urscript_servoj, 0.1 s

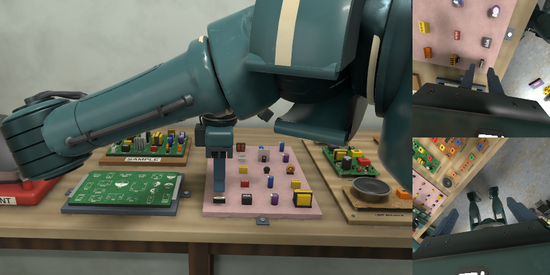R joints 131 20 -93 96 -50 97 -102, 351 -27 371, 0 0 -100, 0 -100 0, 110. L joints -48 56 45 132 68 -98 -44, 232 433 48, 0 0 -100, -86 -51 0, 28. Torso joints 333. Base. Camera -282 120 372, 78 52 -36, 55 -83 0
servoj([2.2879, 0.3425, -1.6166, 1.6815, -0.8759, 1.6865, -1.7754]) # right
rq_move(0) # right
servoj([-0.8445, 0.9773, 0.7910, 2.3033, 1.1934, -1.7152, -0.7663]) # left
rq_move(189) # left
set_torso([0.333])
set_base([0.000, 0.000, 0.0000])

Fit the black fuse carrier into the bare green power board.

servoj([-0.8454, 0.9762, 0.7859, 2.3020, 1.1895, -1.7106, -0.7666]) # left
set_base([0.000, 0.000, 0.0001])
